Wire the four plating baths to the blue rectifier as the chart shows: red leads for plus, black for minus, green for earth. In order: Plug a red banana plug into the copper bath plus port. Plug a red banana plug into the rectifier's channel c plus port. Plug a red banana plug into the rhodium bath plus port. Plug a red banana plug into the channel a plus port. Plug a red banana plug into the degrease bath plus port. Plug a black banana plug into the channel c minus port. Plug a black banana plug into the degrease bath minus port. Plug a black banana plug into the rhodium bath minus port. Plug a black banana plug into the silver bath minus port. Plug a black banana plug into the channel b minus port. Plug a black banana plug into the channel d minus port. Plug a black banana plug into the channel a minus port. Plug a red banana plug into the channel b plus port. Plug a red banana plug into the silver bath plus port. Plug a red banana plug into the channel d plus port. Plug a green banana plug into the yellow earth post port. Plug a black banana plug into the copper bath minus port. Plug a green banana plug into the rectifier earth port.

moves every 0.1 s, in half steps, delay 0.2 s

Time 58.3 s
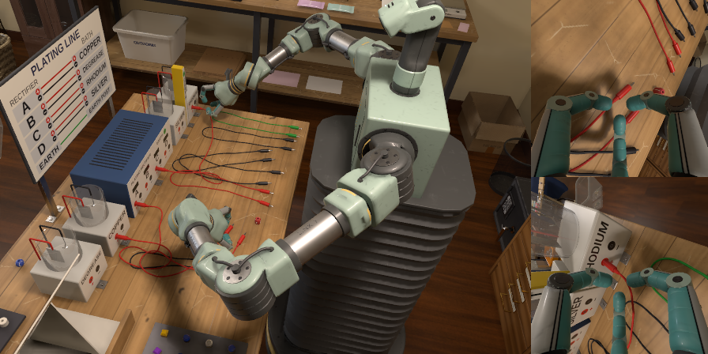C544 R462733577435571527566570472023t500481633i517510633m483510633e556662593 L485742438529581551539441571023t500519632i517490633m483490632e503672350

R569478464472600472500
R570482462465600473500
R568488457461600480500
R568494452460602486500
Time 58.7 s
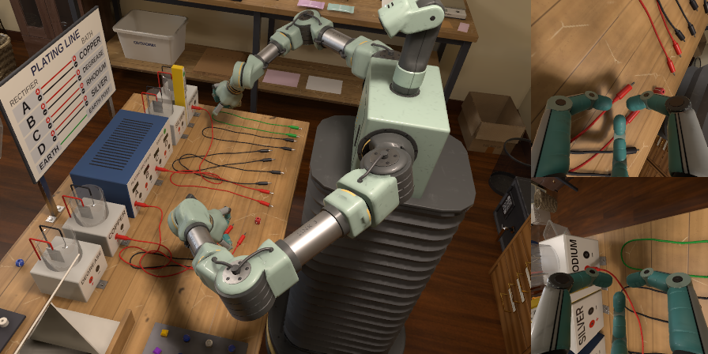C544 R473729572466583544548556433023t500481633i517510633m483510633e546657587 L485742437529581551539441571023t500519632i517490633m483490632e503672350

R565502444465604493500
R564508434471606496500
R562514424482608500500
R561518419494610499500
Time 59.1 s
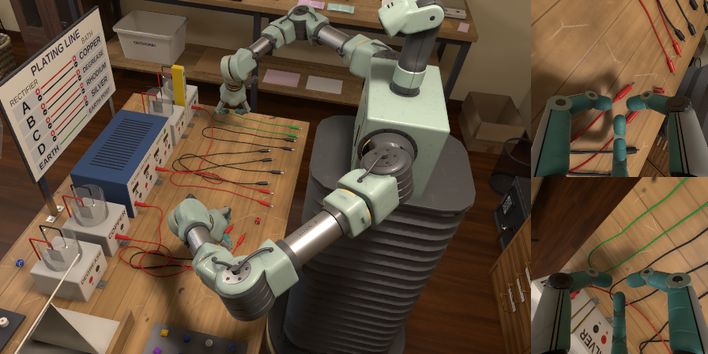C544 R484728566494593537512537408023t500481633i517510633m483510633e541652584 L485742438529581551539441571023t500519632i517490633m483490632e503672350

R558524415508608493500
R553528415519606485500
R547530419525602475500
R543530426526596468500
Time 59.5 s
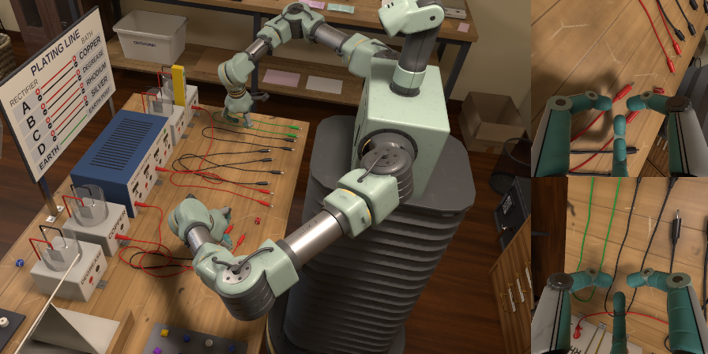C544 R495732551516596525449530419023t500481633i517510633m483510633e535649580 L485742438529581551539441571023t500519632i517490633m483490632e503672350

R537528438522586466500
R532526451516574470500e459536449
R526524468508560477500e484550478
R522522480503546486500e502554501
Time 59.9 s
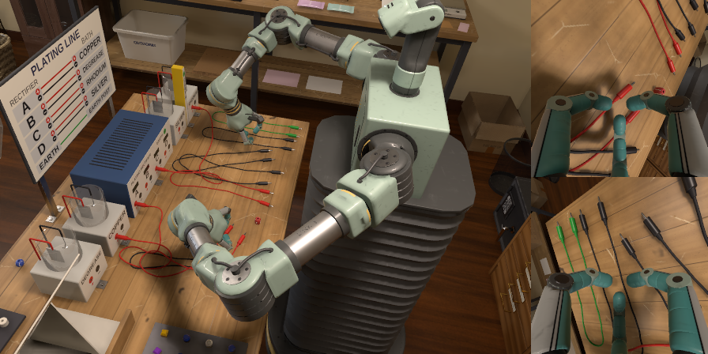C544 R502736540541589522423546456023t500481633i517510633m483510633e523648566 L485742437529581551539441571023t500519632i517490633m483490632e503672350

R516516490501528494500
R511512497
R504508500500504500500
hold
